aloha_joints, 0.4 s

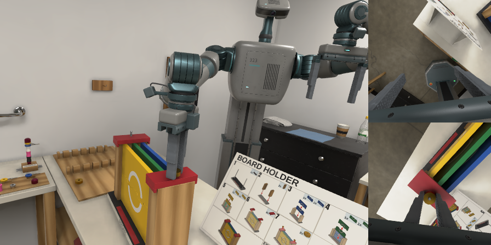R joints 62 23 -29 60 39 -112 123, 763 -350 286, 0 0 -100, -93 36 0, 29. L joints 104 35 -83 116 -73 98 -97, 504 135 495, 0 0 -100, 0 -100 0, 128. Torso joints 888. Base. Camera 1304 -317 551, -97 -4 -24, -6 99 10
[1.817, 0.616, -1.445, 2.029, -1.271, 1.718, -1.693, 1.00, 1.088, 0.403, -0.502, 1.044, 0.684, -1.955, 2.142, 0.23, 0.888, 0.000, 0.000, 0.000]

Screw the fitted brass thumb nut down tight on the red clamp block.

[1.817, 0.616, -1.445, 2.028, -1.271, 1.718, -1.694, 1.00, 1.089, 0.399, -0.499, 1.039, 0.679, -1.956, 2.166, 0.00, 0.888, 0.000, 0.000, 0.001]
